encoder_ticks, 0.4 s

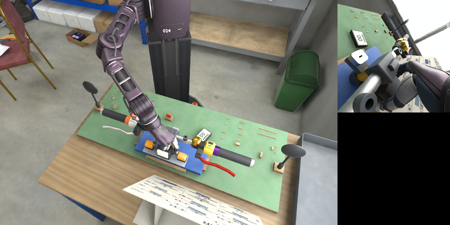R joints 96 24 -117 56 121 -35 -44, 676 -111 982, 22 -15 -96, 52 86 -2, 66, tips 12 -1 104, 20 78 106, 5 78 105, -9 35 48, -18 34 44. Torso joints 704. Base. Camera 1063 -109 1725, -59 4 -80, 12 99 -5
3135,2324,712,2689,3424,1652,1549,66,12,-1,104,20,78,106,5,78,105,-9,35,48,-18,34,44,704,0,0,2048

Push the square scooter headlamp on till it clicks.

3141,2325,713,2691,3423,1647,1552,63,13,1,104,20,76,106,5,77,105,-9,34,54,-17,34,49,704,0,0,2048
